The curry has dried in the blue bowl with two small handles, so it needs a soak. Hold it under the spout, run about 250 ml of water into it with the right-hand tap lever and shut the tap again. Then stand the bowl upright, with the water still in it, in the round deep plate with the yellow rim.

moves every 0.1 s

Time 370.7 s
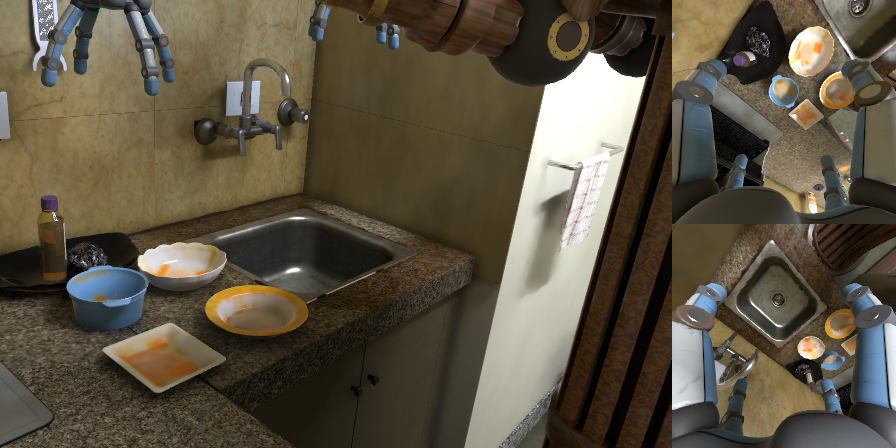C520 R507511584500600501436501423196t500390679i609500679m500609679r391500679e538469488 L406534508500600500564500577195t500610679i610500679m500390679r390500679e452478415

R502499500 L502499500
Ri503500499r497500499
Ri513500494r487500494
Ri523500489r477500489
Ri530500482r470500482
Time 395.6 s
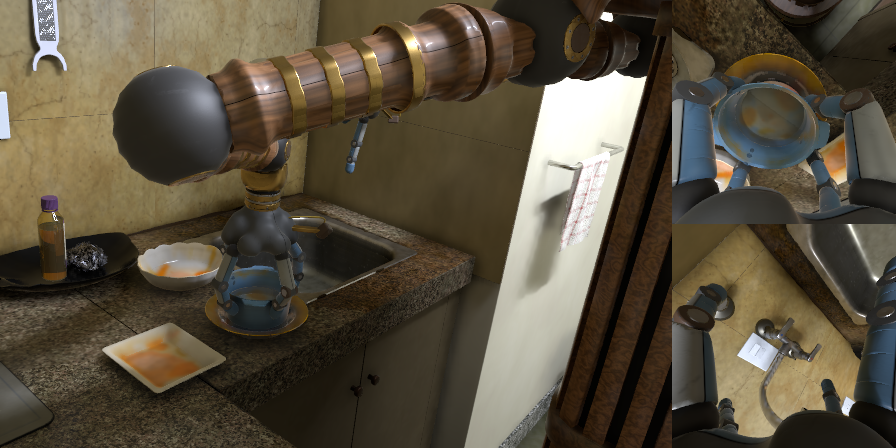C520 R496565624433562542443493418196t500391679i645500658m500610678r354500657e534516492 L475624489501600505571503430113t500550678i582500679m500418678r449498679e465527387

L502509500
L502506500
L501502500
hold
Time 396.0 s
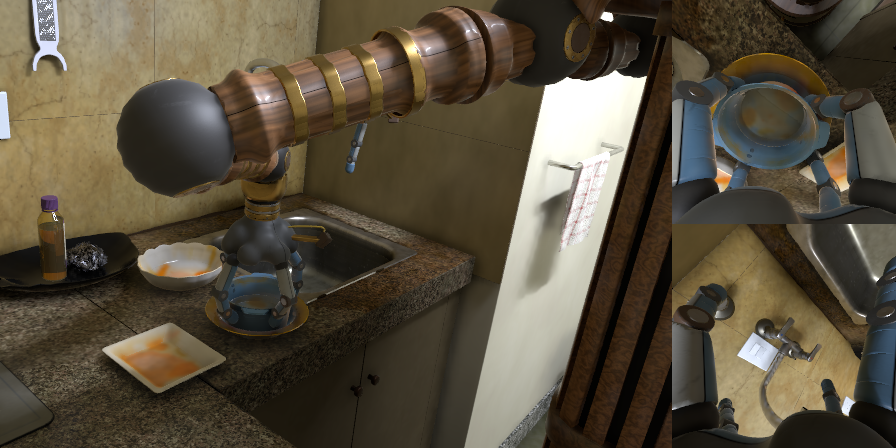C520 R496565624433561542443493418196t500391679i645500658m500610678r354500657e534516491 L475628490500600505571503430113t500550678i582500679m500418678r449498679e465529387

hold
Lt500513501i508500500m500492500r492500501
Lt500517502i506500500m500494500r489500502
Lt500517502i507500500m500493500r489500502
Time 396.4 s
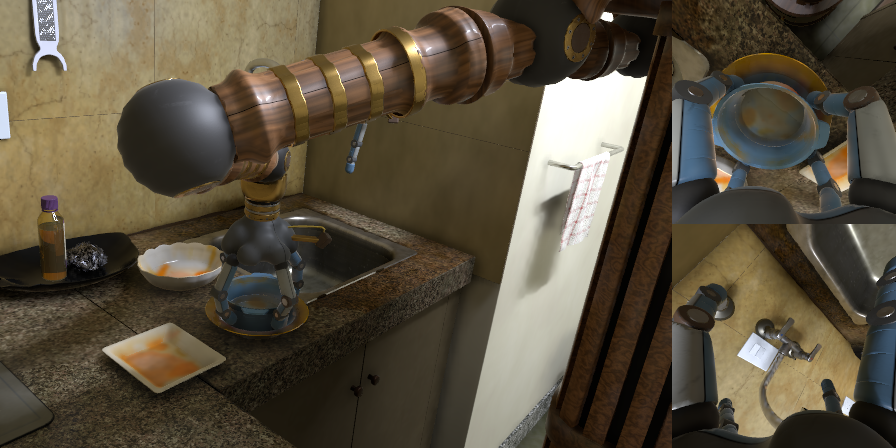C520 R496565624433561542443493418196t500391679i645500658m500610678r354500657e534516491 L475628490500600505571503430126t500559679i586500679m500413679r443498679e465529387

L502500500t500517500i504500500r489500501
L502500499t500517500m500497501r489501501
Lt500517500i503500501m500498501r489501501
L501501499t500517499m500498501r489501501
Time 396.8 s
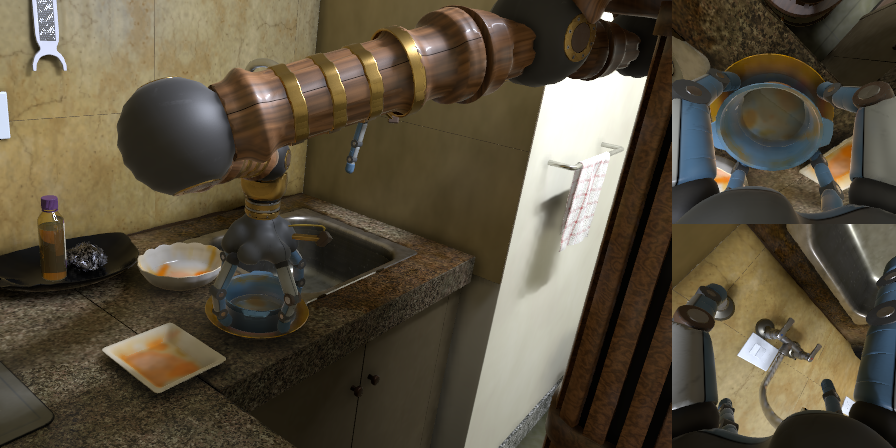C520 R496565624433561542443493418196t500391679i645500658m500610678r354500657e534516491 L475628490500600505571503430147t500576680i591500679m500409679r434498681e465529387

Lt500517498i503500500m500497500r489501500
Lt500517497i503500500m500496500r489501500
Lt500502500i504500500m500496500r489501500
Lt500492501r489501500
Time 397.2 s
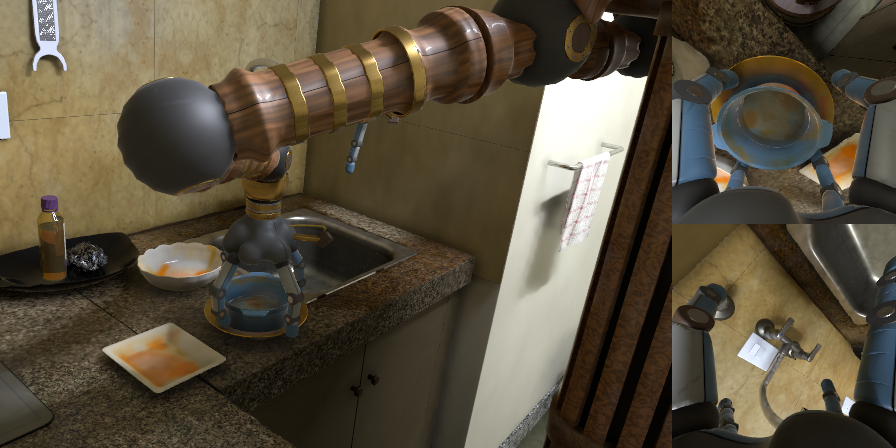C520 R496565624433561542443493418196t500391679i645500658m500610678r354500657e534516491 L475628490500600505571503430170t500595677i594500680m500405679r430498680e465529387

Lt500489501m500497500r489501500
Lt500495500r492501500
L500497499t500504500i500499500m500501500r498500500e499495499
L500490499t500508499i499500500m500501500r501500500
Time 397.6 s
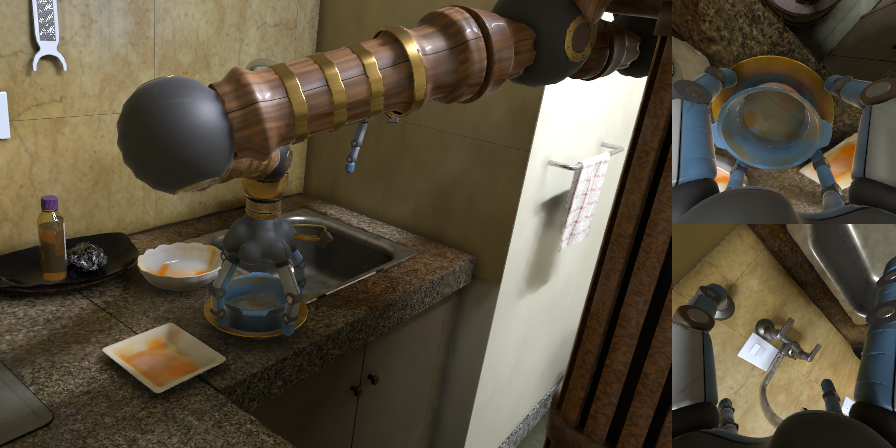C520 R496565624433561542443493418196t500391679i645500658m500610678r354500657e534516491 L475627490500600505571503430164t500586678i595500680m500403679r428498680e465528387

L501477499t500508499i501500500m500499500r500500501
L503465498t500508500i508500500m500493500r490501500
L503456495t500509501i514500500m500488500r478501499
L503453492t500510501i511500499r469501498e499471488
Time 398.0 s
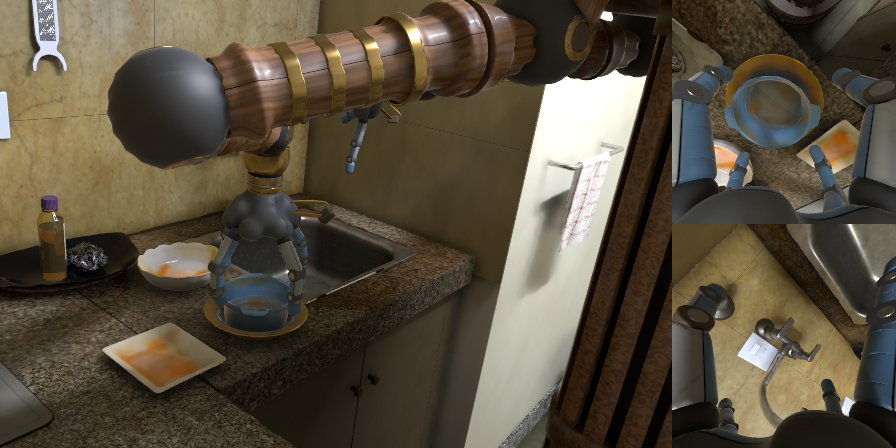C520 R496565624433561542443493418196t500391679i645500658m500610678r354500657e534516491 L475614489500600505571504430183t500598678i604500680m500396679r418499681e464520384

L504456489t500512500r472501498e500469488
R501499500 L504462489t500509500
L503473491t500504500
L502484494i501500500m500499500
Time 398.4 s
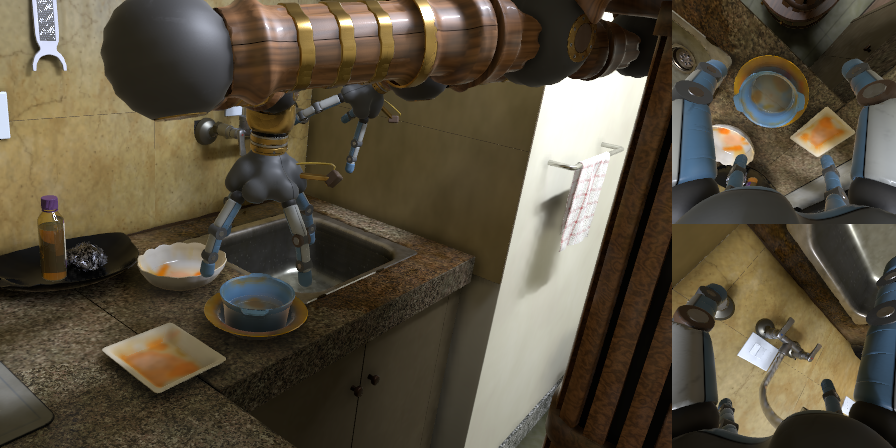C520 R496565624433561542443493418196t500391679i645500658m500610678r354500657e534516492 L476598484500600505571504430195t500610678i609500679m500391679r390500679e465509379

L502492498
hold
hold
hold
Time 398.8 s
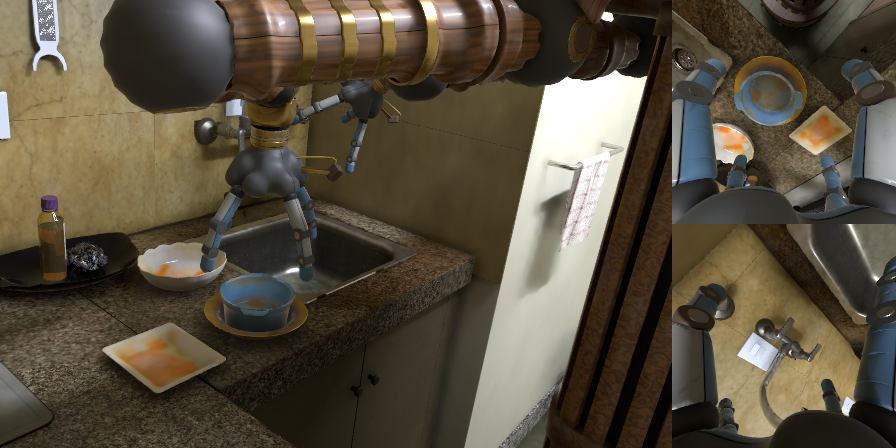C520 R496565624433561542443493418196t500391679i645500658m500610678r354500657e534516492 L477596484500600505571503430195t500610678i610500679m500390679r390500679e466508378

hold
hold
hold
hold
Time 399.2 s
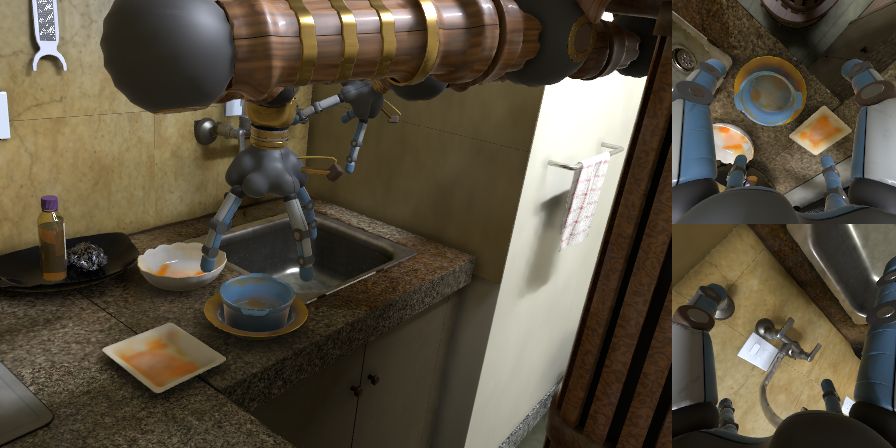C520 R496565624433561542443493418196t500391679i645500658m500610678r354500657e534516492 L477596484500600505571503430195t500610678i610500679m500390679r390500679e466508378

hold
hold
hold
hold
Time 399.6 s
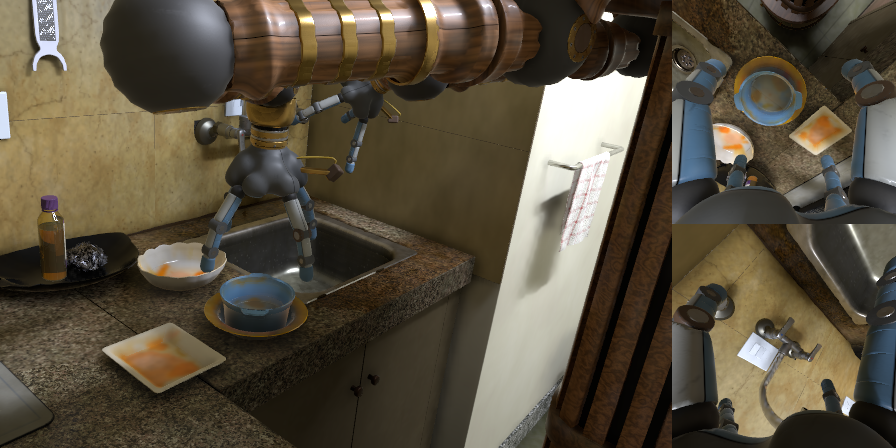C520 R496565624433561542443493418196t500391679i645500658m500610678r354500657e534516492 L477596484500600505571503430195t500610678i610500679m500390679r390500679e466508378

hold
hold
hold
hold
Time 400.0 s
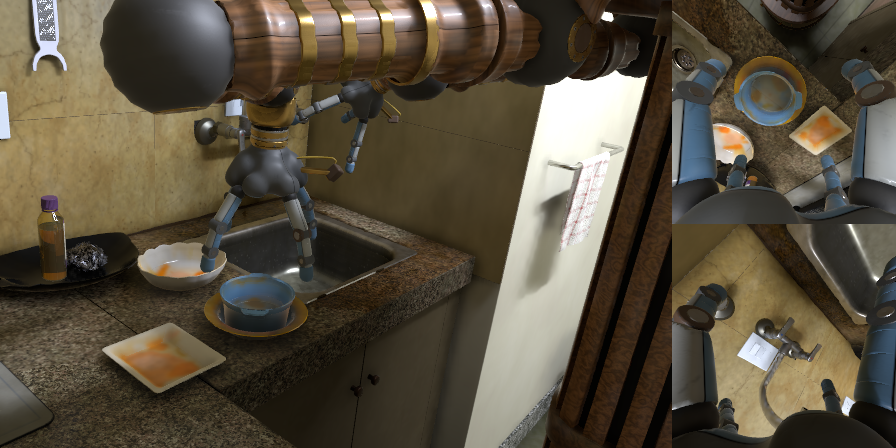C520 R496565624433561542443493418196t500391679i645500658m500610678r354500657e534516492 L477596484500600505571503430195t500610678i610500679m500390679r390500679e466508378

done
